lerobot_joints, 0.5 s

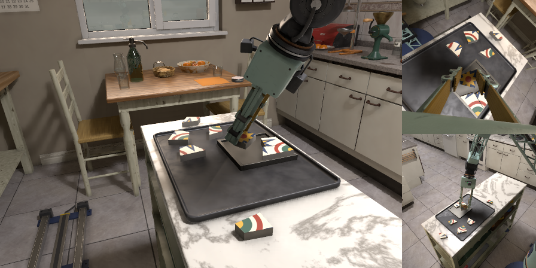R joints 7 49 106 36 47 12, 718 67 86, -19 46 -86, 77 62 16, 48. Torso joints 220. Camera 435 -531 365, 27 88 -40, 95 -30 -4
{"j1.pos": 6.8, "j2.pos": 48.6, "j3.pos": 106.1, "j4.pos": 36.5, "j5.pos": 47.4, "j6.pos": 11.8, "grip.pos": 27, "t1.pos": 220.2}

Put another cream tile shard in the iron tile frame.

{"j1.pos": -2.6, "j2.pos": 53.1, "j3.pos": 91.7, "j4.pos": 9.5, "j5.pos": 58.2, "j6.pos": 9.0, "grip.pos": 24, "t1.pos": 220.2}
